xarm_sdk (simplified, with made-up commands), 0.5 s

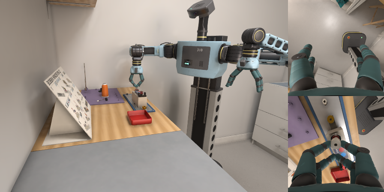R 386 -263 128, 0 0 -100, -69 73 0, 16, tips 18 -17 130, 19 16 131, -19 4 126, -19 -5 127. L 285 360 219, 0 0 -100, 0 -100 0, 112, tips 19 66 131, 19 -66 131, -19 -66 131, -19 66 131. Base. Camera 1187 594 406, -68 -67 -29, -70 71 2
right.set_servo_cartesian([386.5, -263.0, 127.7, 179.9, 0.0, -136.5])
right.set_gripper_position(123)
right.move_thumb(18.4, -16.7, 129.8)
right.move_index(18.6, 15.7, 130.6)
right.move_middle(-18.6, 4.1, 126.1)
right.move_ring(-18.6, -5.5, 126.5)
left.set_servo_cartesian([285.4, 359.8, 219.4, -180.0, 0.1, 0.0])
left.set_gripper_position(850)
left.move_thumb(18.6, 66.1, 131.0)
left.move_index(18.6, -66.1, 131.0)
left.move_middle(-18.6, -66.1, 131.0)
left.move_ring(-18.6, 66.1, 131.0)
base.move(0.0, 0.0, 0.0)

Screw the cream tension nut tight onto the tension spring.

right.set_servo_cartesian([390.3, -268.1, 129.7, 180.1, 0.3, -156.0])
right.set_gripper_position(9)
right.move_thumb(18.9, 10.4, 115.9)
right.move_index(18.6, -24.1, 103.7)
right.move_middle(-18.6, -22.4, 106.6)
right.move_ring(-18.6, 22.0, 107.0)
left.set_servo_cartesian([285.2, 359.8, 219.4, -180.0, 0.1, 0.0])
base.move(-0.1, 0.0, 0.0)
